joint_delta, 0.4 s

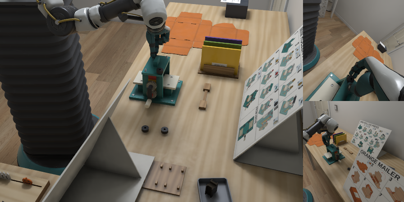R joints 36 22 78 59 -108 -74, 510 -289 135, 1 0 -100, 11 99 0, 19, tips 15 28 124, 24 63 126, 7 60 126, -10 40 66, -21 39 59. Torso joints 428. Base. Camera 523 -1340 720, -2 79 -61, 100 1 -1

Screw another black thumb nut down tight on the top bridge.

R501501496501500497481t502520494i499492497m499493496r500500497l500500498 B500500500
